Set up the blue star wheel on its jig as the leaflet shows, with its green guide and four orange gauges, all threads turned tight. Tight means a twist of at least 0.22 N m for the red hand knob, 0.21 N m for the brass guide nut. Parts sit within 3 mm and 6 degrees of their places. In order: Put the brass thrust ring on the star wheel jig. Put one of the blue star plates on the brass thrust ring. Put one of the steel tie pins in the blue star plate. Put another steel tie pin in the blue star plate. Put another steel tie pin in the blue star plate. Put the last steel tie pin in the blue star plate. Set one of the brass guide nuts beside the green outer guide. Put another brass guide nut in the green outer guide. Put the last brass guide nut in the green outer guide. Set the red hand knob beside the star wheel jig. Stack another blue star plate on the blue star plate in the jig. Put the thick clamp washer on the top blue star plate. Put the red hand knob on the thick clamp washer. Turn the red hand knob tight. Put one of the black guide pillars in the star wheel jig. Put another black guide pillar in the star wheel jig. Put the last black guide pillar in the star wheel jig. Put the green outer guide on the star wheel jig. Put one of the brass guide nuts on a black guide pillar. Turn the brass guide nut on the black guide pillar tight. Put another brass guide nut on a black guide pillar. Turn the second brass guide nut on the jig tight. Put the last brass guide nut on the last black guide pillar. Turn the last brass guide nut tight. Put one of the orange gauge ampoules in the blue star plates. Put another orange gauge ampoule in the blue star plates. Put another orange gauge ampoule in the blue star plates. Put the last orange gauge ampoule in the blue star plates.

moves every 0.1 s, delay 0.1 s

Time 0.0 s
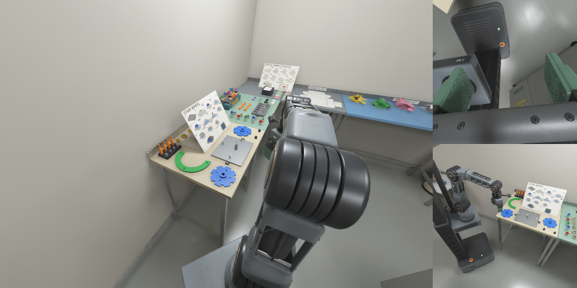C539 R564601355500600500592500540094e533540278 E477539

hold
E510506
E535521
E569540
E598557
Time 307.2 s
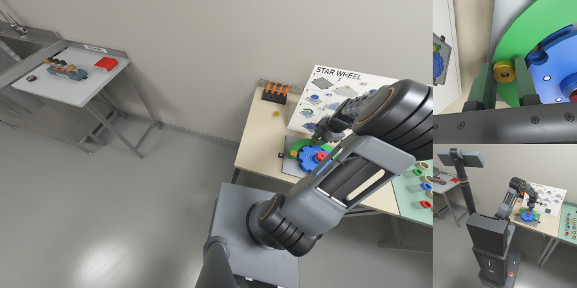C560 R619645335500600500497500400027e577543284 E512560

R500500500500560500500
R500500500500556500500
R500500500500535500500
R500500500500515500500
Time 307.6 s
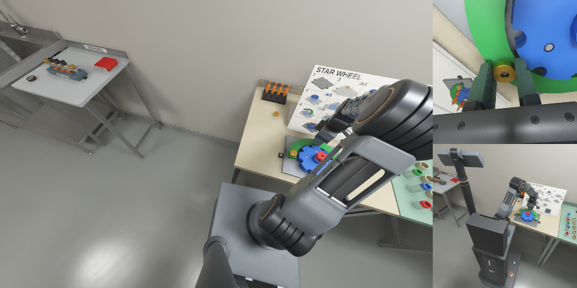C560 R619645335500600499427499432028e577543284 E512560

hold
hold
R500500500500501500510
hold
hold
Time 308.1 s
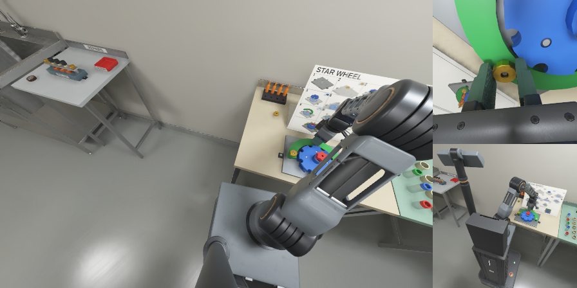C560 R619645335500600500423500437028e577543284 E512560

hold
hold
hold
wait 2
R499493500500500500507
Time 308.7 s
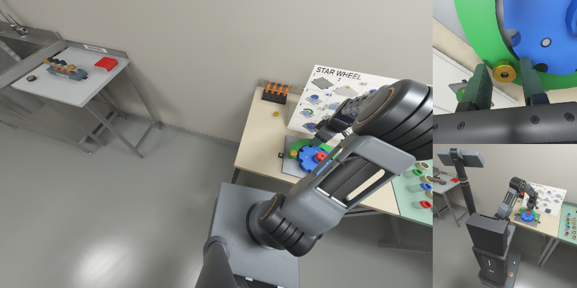C560 R619645335500600500422500437038e577543284 E512560

R496486501
R482482503500497500500
R466482506500494500500
R455483511500492500500
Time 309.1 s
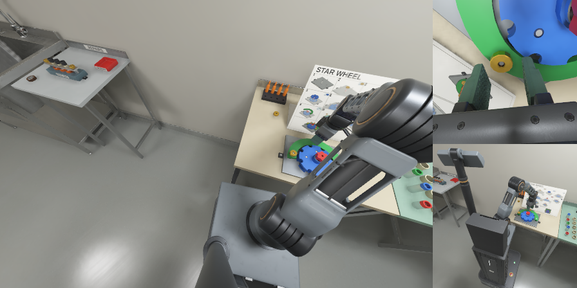C560 R616641336500600500423500436045e574541282 E512560

R452484517500491500500
R452485526500490500500
R455488533500489501500
R463492541500488501500
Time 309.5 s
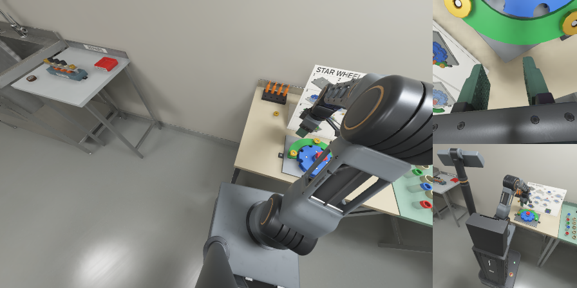C560 R596634343500600500432500427045e565538279 E512560

R472496547500488501500
R482502552500488500500
R491508554500489500500
R499517554501490500500
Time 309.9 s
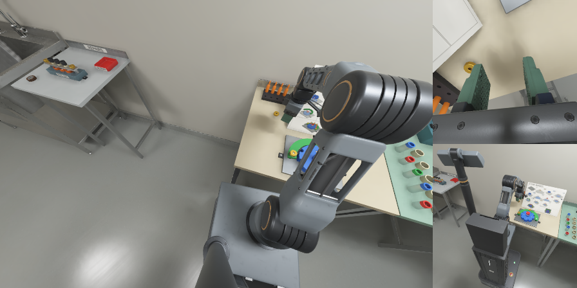C560 R583632365500600499448499415045e563546295 E512560

R505524550501491501500
R508532539501494501500
R508537528501496500500
R505531514
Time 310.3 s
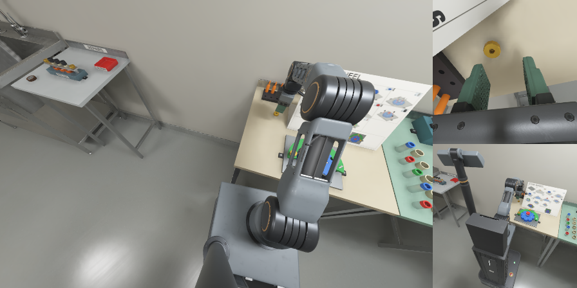C560 R584641382499600499457499410045e566557307 E512560

R503521506
R502510502
R501503500500500500500
hold
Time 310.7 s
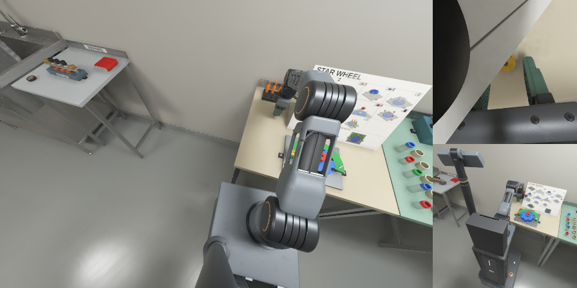C560 R586650386500600500458500409045e567563312 E512560

R500500500
R500501500500499500500
R500500500500496500500
R501501499500492500500
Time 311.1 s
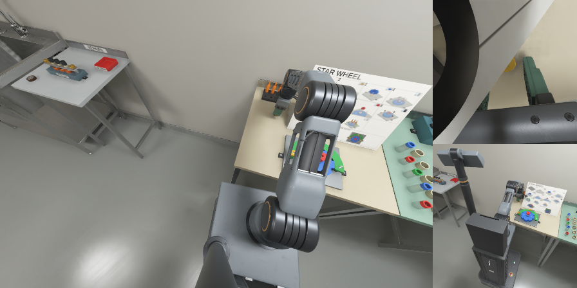C560 R586650386500600500459499409045e567564312 E512560

R501507499500493500500
R500513499500495500500
R500513500
R500510500
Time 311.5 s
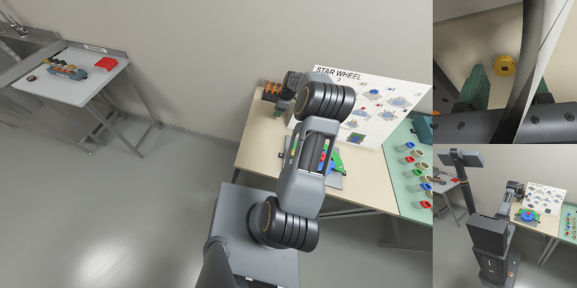C560 R586654386500600499468499405045e567565313 E512560

hold
hold
R500500500
R500500500500500500460
R500500500500500500460
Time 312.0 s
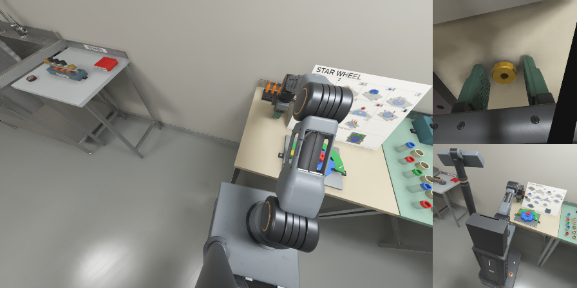C560 R586656386500600500468500405045e567566314 E512560

R500500500500500500460
hold
R500500500500500500460
R500500500500500500466
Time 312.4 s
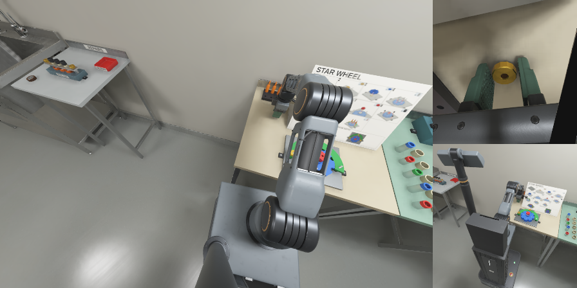C560 R586656386500600500468500405030e567566314 E512560

hold
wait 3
R500494500
R500486500
R500472500
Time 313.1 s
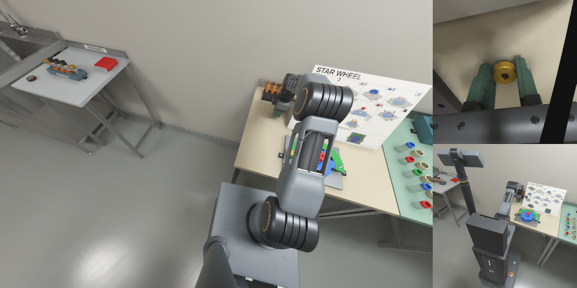C560 R586654386500600499468499405029e567565314 E512560

R500461500
R500452500
R501449498500498500500
R507452488500491500500
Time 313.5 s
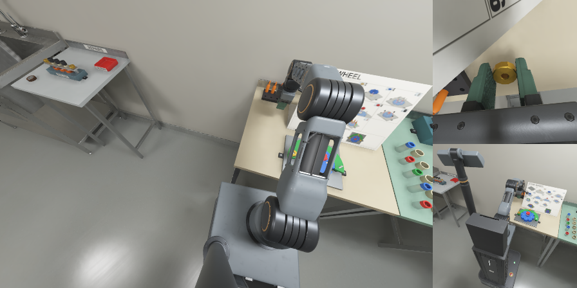C560 R586635386500600500469500405029e566558308 E512560

R513460475500482500500
R520474463499474500500
R524486457499468500500
R526495454500465500500
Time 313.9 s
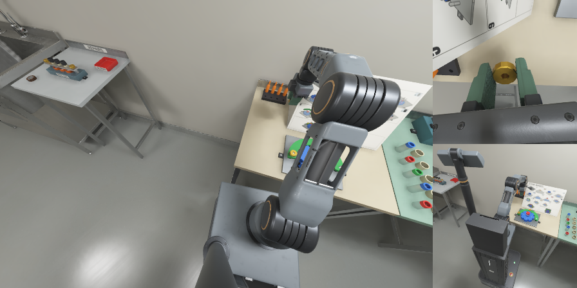C560 R592623374500600500498500400029e566550299 E512560

R526500453500464500500
R526503453499464500500
R527506453499464500500
R528508453499464500500
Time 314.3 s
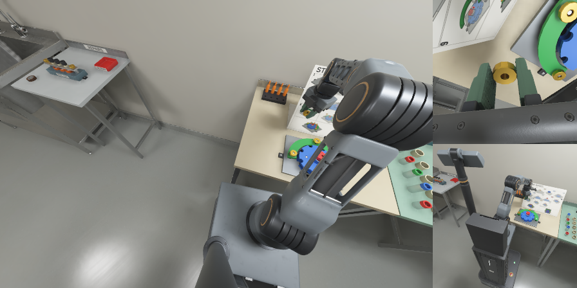C560 R605623352499600500554500416029e568540283 E512560

R528509454500465499500
R527510455500465499500
R527512455500464500500
R528513456499465500500
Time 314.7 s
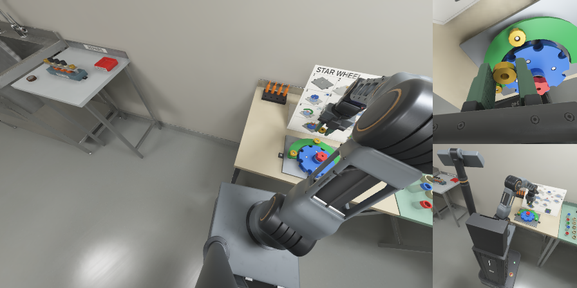C560 R616628333499600500589501453029e570537275 E512560

R529515456499465499500
R528516457500466499500
R527517459500467500500
R524517464499470500500
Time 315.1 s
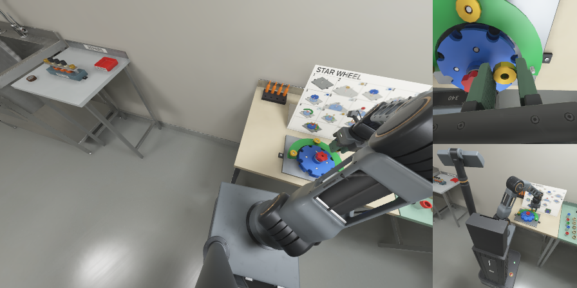C560 R628634314499600501600501501029e574537270 E512560

R521517469499475500500
R514513480500483499500
R508511488500490499500
hold
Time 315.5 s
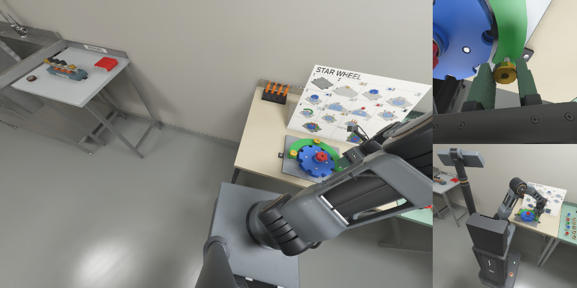C560 R634640305500600500596500527029e578538269 E512560

R501502499
R500500500500500500500
hold
R500500500
R501503501
R501507501
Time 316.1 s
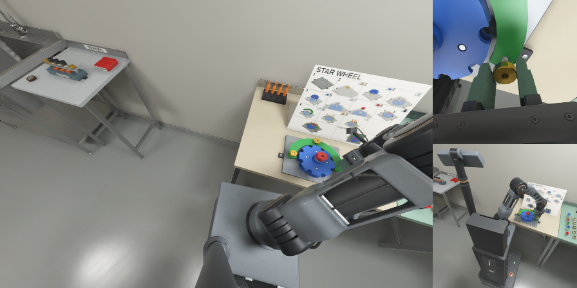C560 R635641304500600500596500529029e579539269 E512560

R500510501
R500509500
R500506500
hold
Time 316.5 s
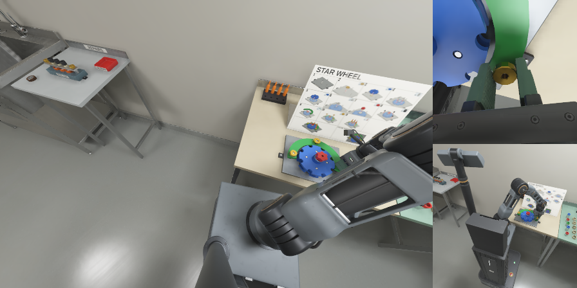C560 R635645305500600500596500529029e581540270 E512560

hold
R501501500500523500500
R501501500500547500500
R501501500500557500500
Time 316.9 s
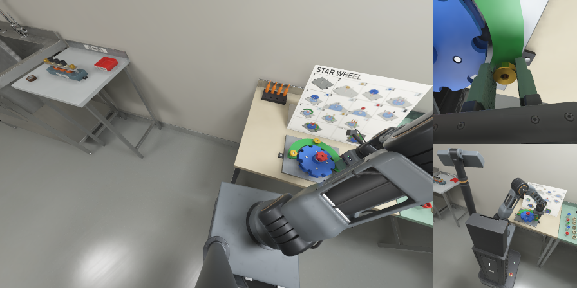C560 R635645305500600500600500507029e581540270 E512560

R501501500500558500500
R501501499500558500500
R500501499500558500500
R500501499500559500500
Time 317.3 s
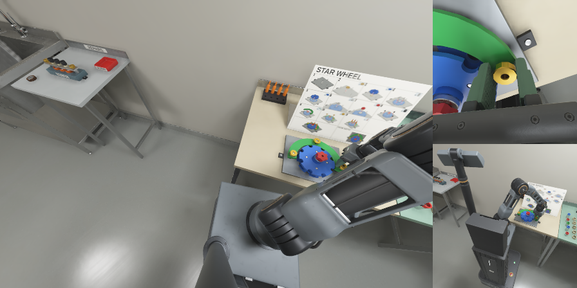C560 R635645304500600500564500423029e581540270 E512560

R500501499500559500500
R500501499500559500500
R500501499500559500500
R499501499500558500500
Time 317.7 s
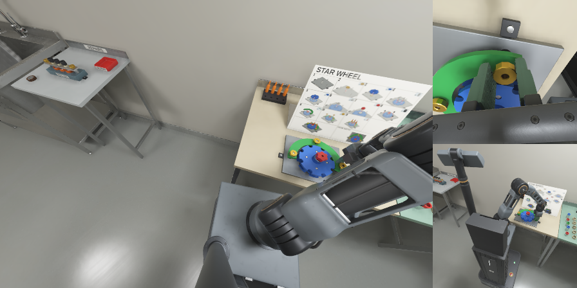C560 R635645304500600500484500401029e581540270 E512560

R499501499500558500500
R499501500500558500500
R499501500500558500500
R499501500501559500500
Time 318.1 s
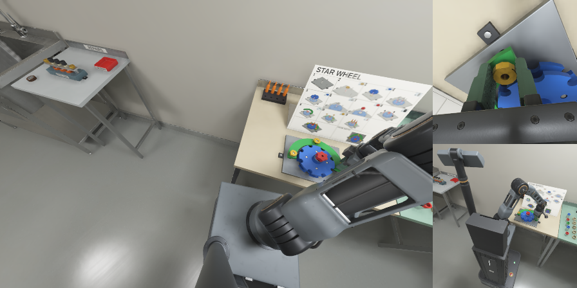C560 R635645304500600500415500447029e581540270 E512560

R499501500501558500500
R499501500500558500500
R499501500500558500500
R499501500500557500500
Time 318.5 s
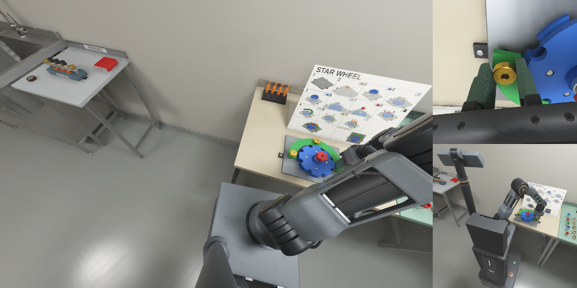C560 R635645304500600500401500517029e581540270 E512560

R499501501500555500510
R499501501500534500509
R500501500500514500500
hold
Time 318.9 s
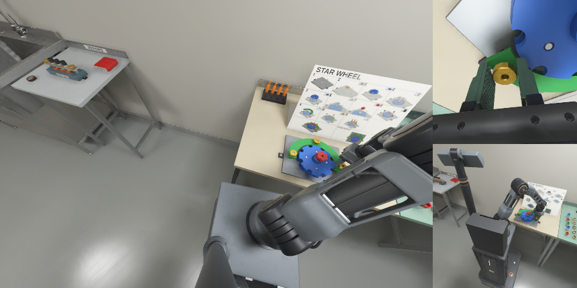C560 R635645304500600500430500572035e581540270 E512560

hold
hold
hold
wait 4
R500500500500475500500
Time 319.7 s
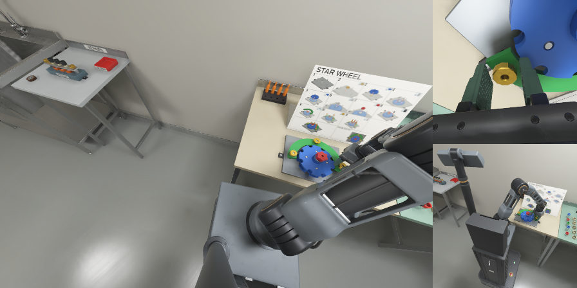C560 R635645304500600500431500572038e581540270 E512560

R500500500500450500500
R500499500500441500500
R500499500499439500500
R500500500499440500500
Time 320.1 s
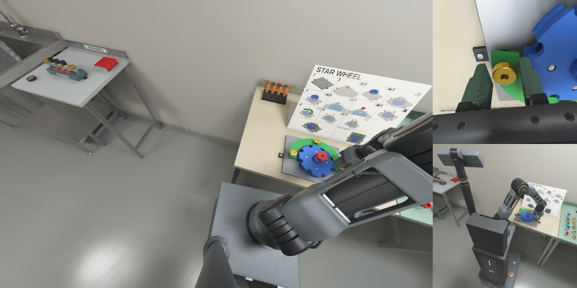C560 R635645304500600500401500512038e581540270 E512560

R500500501500440500500
R500500500500440501500
R500500500500440500500
R500500500500439500500
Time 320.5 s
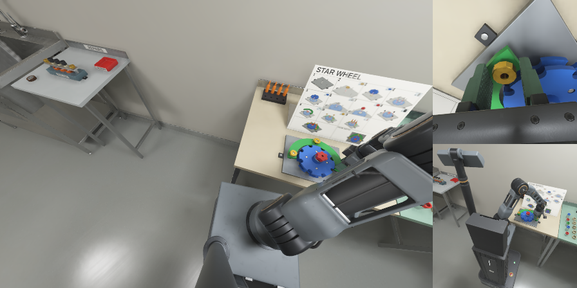C560 R635645304500600500435500424038e581540270 E512560

R500500500500439500500
R500500500500440500500
R500500500500440500500
R500500500500440500500
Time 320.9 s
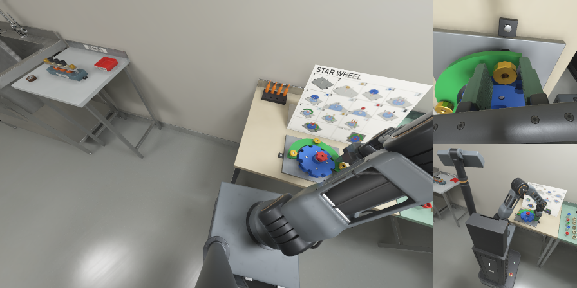C560 R635645304500600500518500402038e581540270 E512560

R500500500500439500500
R501500500500440500500
R500500500500439500500
R500500500500439500500
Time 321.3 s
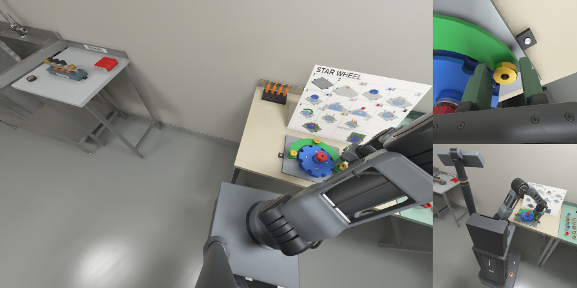C560 R635645304499600500588501453038e581540270 E512560

R500500500500440500500
R500500500500439500500
R500500500500439499500
R500500500500439499500
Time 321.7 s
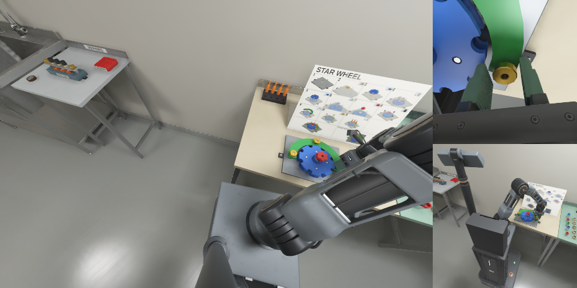C560 R635645304499600500596501528038e581540270 E512560

R500499500500440500500
R500500500500440500500
R500500500500440500500
R500500500500439500500
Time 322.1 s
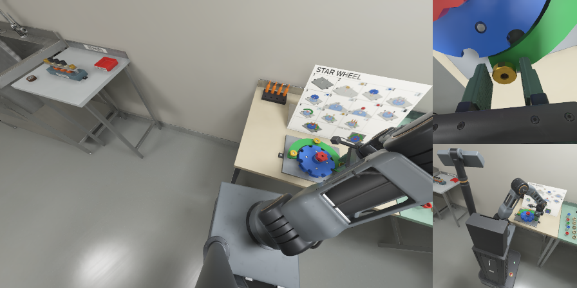C560 R635645304500600500539500592038e581540270 E512560

R500500500500444500463
R500500500500464500500
R500500500500487500500
hold
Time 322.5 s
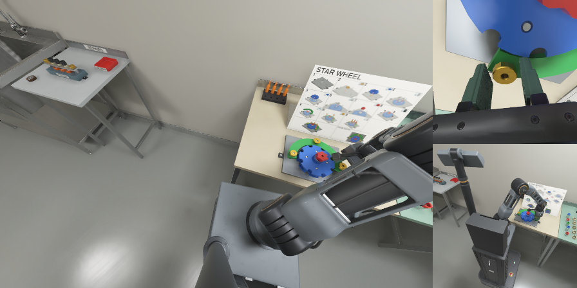C560 R635645304499600500476500597038e581540270 E512560

hold
hold
hold
hold
R500500500500525500500
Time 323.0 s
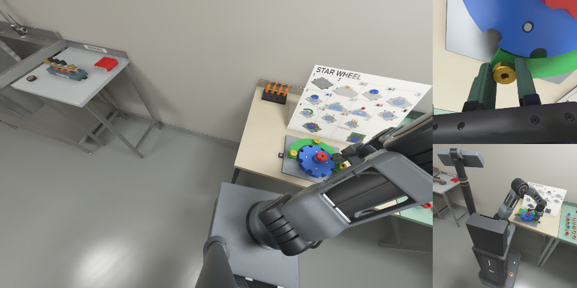C560 R635645304499600500476500597027e581540270 E512560

R500500500500549500500
R500500500500559500500
R500500500500561500500
R500500500500561500500
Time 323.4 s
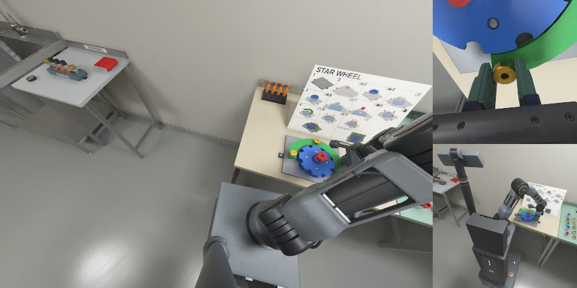C560 R635645304499600500542500591027e581540270 E512560

R500500500500560500500
R500500500500560500500
R500500500500560500500
R500500500500560500500
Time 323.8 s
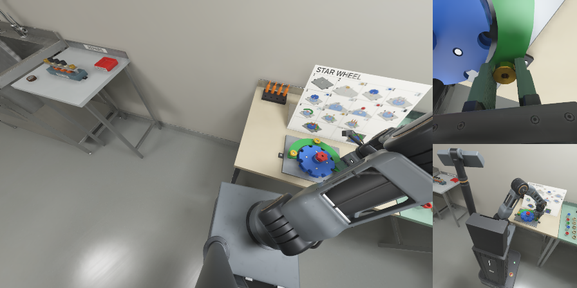C560 R635645304500600500597500525027e581540270 E512560

R500500500500560500500
R500500500500560500500
R500500500500561500500
R500500500500561500500
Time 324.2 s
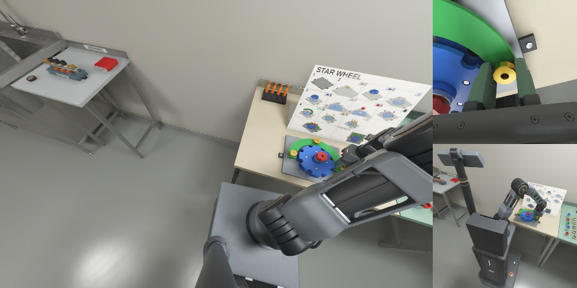C560 R635645304500600500574500433027e581540270 E512560

R500500500500561500500
R500500500500561500500
R500500500500561500500
R500500500500561500500
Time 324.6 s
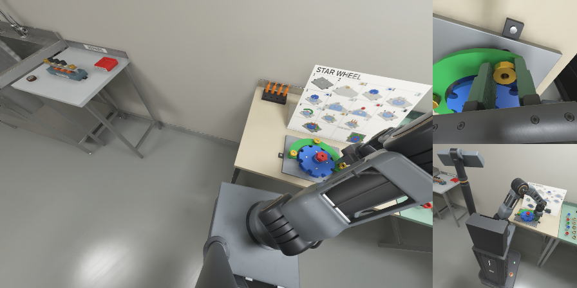C560 R635645304500600500505500400027e581540270 E512560

R500500500500561500500
R500500500500561500500
R500500500500560500500
R500500500500561500500
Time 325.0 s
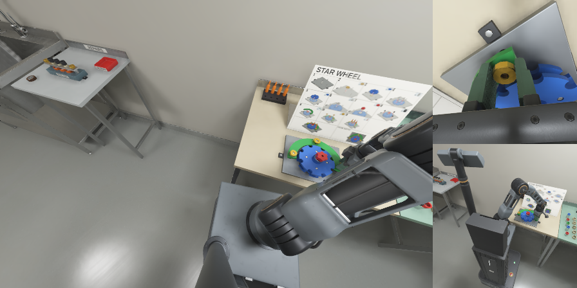C560 R635645304500600500426499433027e581540270 E512560

R500500500500561500500
R500500500500561500500
R500500500500560500500
R500500500500560500500
